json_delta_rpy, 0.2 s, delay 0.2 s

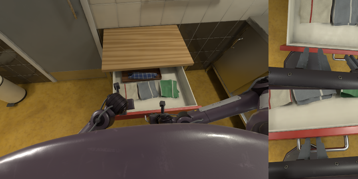R 294 -154 89, 46 6 -89, 0 -100 -6, 13. L 331 19 196, 28 -10 -96, 0 -99 10, 20. Base. Camera 117 -8 784, 47 -5 -88, -11 -99 0

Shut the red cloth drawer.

{"right": {"position": {"x": 13.0, "y": -0.4, "z": -0.1}, "rotation": {"roll": -0.1, "pitch": -0.6, "yaw": 0.0}}}
